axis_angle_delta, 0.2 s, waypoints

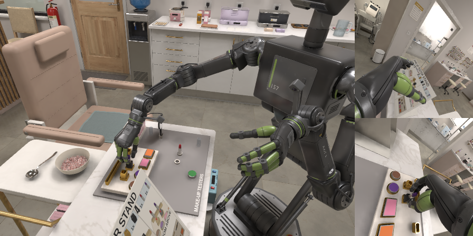R 632 -254 84, 7 4 -100, 91 41 8, 24, tips 15 28 124, 24 66 125, 6 66 126, -10 41 65, -22 40 58. L 506 151 379, 79 -54 -29, -60 -78 -17, 96, tips 15 12 123, 21 -106 124, 4 -106 125, -13 -107 122, -28 -104 102. Base. Camera 860 415 738, -47 -69 -56, -84 55 2

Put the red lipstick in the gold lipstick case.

right position: 0.0 0.0 1.3; rotation: -0.27 0.96 -0.02 0.6; gripper: 2.4; thumb: 0.1 -0.1 0.0; index: 0.0 0.0 0.0; middle: 0.0 0.0 0.0; ring: 0.0 -0.1 0.1; little: 0.1 -0.1 0.2
left position: 0.1 0.0 0.0; rotation: -0.50 -0.86 -0.10 0.1
base: 0.0 0.0 0.0
